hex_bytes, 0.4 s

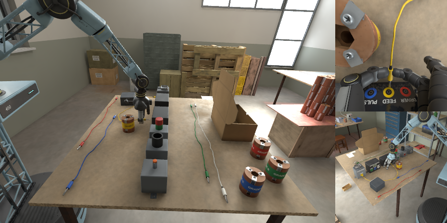R -145 542 906, 0 100 9, 0 -9 100, 5, tips 0 -17 157, 30 94 176, 0 12 159, -30 95 176. Base. Camera 1360, 2 46 89, 100 -4 0

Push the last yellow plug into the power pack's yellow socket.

7DF7ED80880080080DFFF800800800800800800800800800800800800800800800
